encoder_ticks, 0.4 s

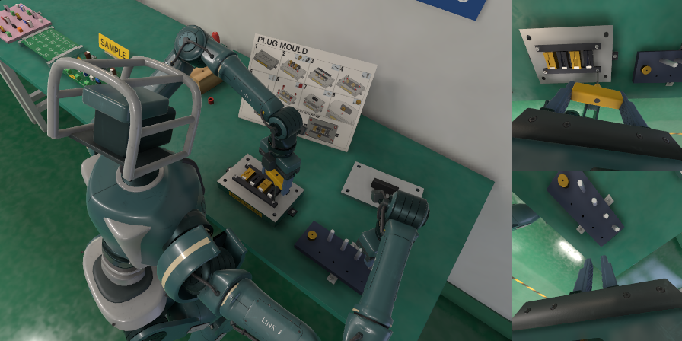R joints 130 76 -108 104 -75 109 -46, 381 -401 182, -1 0 -100, 97 -24 -1, 16. L joints 130 -1 -106 91 -46 77 81, 341 -84 161, -6 0 -100, 1 -100 0, 75. Torso joints 260. Base. Camera -48 -517 944, 37 49 -79, 82 -57 2
3529,2907,823,3237,1195,3284,1523,16,3522,2037,837,3084,1527,2920,2968,75,260,0,0,2048

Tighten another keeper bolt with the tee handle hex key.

3528,2908,823,3237,1195,3284,1523,16,3614,2017,745,3102,1638,2822,3471,66,260,0,0,2048
